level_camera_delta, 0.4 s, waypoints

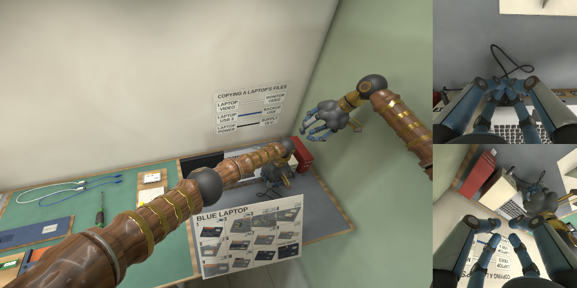R 401 612 639, -36 91 21, -91 -30 -29, 30, tips 0 -24 179, 24 0 178, 0 25 179, -25 0 178. L 276 891 549, 0 100 1, -53 1 -85, 6, tips 0 13 178, 10 1 177, 2 -12 178, -12 3 178. Base. Camera 952, 0 73 68, 100 0 0

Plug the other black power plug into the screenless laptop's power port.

R500501499500500500499i500500500m501500499r501500500 L498500506500500500494t500494497i494500497m498509495r508497496 B500500500
